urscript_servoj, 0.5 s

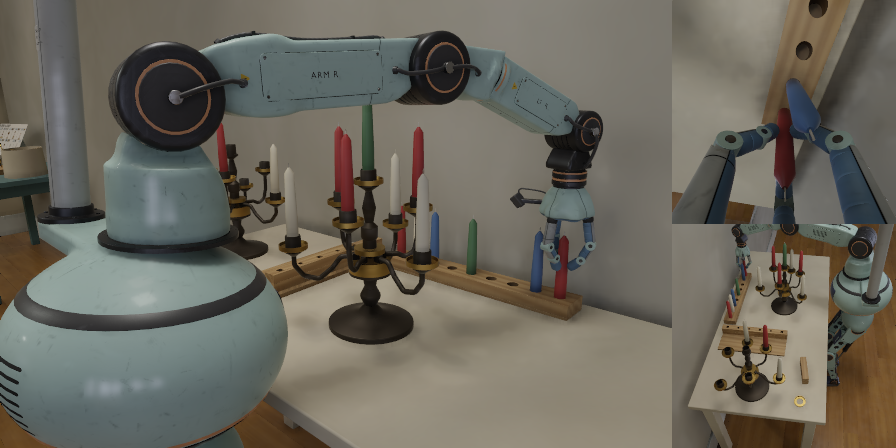R joints 17 76 35 1 65 -3, 663 -207 824, 0 -1 -100, 97 -25 0, 16, tips 0 -15 147, 14 8 146, -14 8 147. Torso joints 313. Base. Camera -298 -591 1172, 66 70 -26, 72 -69 -3
servoj([0.2944, 1.3227, 0.6035, 0.0199, 1.1369, -0.0536])
rq_move(227)
set_thumb([0.000, -0.015, 0.147])
set_index([0.014, 0.008, 0.146])
set_middle([-0.014, 0.008, 0.147])
set_torso([0.313])
set_base([0.000, 0.000, 0.0000])

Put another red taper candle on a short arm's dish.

servoj([0.2950, 1.2718, 0.6361, 0.0199, 1.1551, -0.0538])
rq_move(255)
set_thumb([0.000, -0.004, 0.141])
set_index([0.001, 0.001, 0.139])
set_middle([-0.001, 0.000, 0.138])
